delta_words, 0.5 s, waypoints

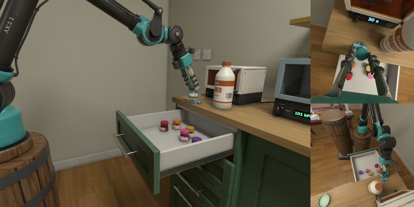R 183 120 827, 44 87 22, 44 0 -90, 37. Camera 349, 0 25 97, 100 -1 0

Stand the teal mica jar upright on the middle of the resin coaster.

R right 16 down 2 away 18 ccw 1 close 5
